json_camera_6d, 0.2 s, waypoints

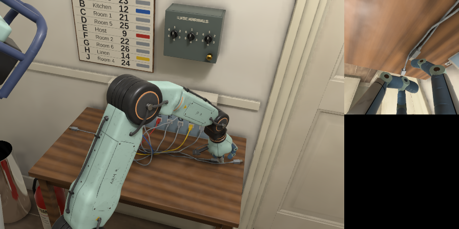R 194 172 1161, 24 63 74, 18 -78 61, 40, tips 0 25 111, 28 16 148, -23 14 147. Base. Camera 843, 6 -82 -57
{"arm": {"position": [0.194, 0.172, 1.161], "rotation": [-0.955, 0.015, 0.297, 0.177, -0.775, 0.606], "gripper": 0.040, "thumb": [0.000, 0.025, 0.111], "index": [0.028, 0.016, 0.148], "middle": [-0.023, 0.014, 0.147]}, "base": [0.000, 0.000, 0.000]}

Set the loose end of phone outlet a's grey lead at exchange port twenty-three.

{"arm": {"position": [0.194, 0.172, 1.161], "rotation": [-0.955, 0.015, 0.298, 0.177, -0.775, 0.606], "gripper": 0.037, "thumb": [0.000, 0.025, 0.111], "index": [0.024, 0.013, 0.147], "middle": [-0.023, 0.014, 0.147]}, "base": [0.000, 0.000, 0.000]}
